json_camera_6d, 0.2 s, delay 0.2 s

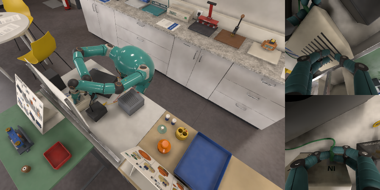R -439 27 1252, -7 62 78, 70 59 -40, 5, tips 0 -13 130, 12 8 130, -12 9 131. L -532 45 1146, -28 51 82, 1 85 -53, 10, tips 0 14 143, 12 -14 144, -12 -14 145. Base. Camera 1931, 3 -59 -81
{"right": {"position": [-0.439, 0.027, 1.252], "rotation": [0.708, -0.522, 0.476, 0.702, 0.590, -0.398], "gripper": 0.005, "thumb": [0.000, -0.013, 0.130], "index": [0.012, 0.008, 0.130], "middle": [-0.012, 0.009, 0.131]}, "left": {"position": [-0.532, 0.045, 1.146], "rotation": [0.961, 0.138, 0.241, 0.010, 0.850, -0.526], "gripper": 0.010, "thumb": [0.000, 0.014, 0.143], "index": [0.012, -0.014, 0.144], "middle": [-0.012, -0.014, 0.145]}, "base": [0.000, 0.000, 0.000]}

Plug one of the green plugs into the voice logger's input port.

{"right": {"position": [-0.448, 0.031, 1.248], "rotation": [0.712, -0.513, 0.480, 0.698, 0.593, -0.402], "gripper": 0.000, "thumb": [0.000, -0.006, 0.126], "index": [0.012, 0.003, 0.128], "middle": [-0.012, 0.003, 0.128]}, "left": {"position": [-0.532, 0.053, 1.152], "rotation": [0.964, 0.133, 0.230, 0.009, 0.850, -0.527], "gripper": 0.018, "thumb": [0.000, 0.018, 0.145], "index": [0.012, -0.016, 0.146], "middle": [-0.012, -0.018, 0.146]}, "base": [0.000, 0.000, 0.000]}
